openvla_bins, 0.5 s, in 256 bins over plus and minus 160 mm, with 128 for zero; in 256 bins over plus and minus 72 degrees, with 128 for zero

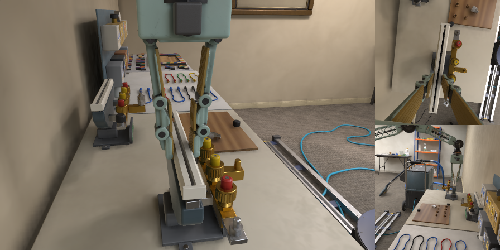R -10 26 437, -1 92 39, 99 -6 15, 29. Base. Camera 379, 1 -92 -39

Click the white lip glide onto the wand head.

127 135 130 128 128 128 30 128 128 128
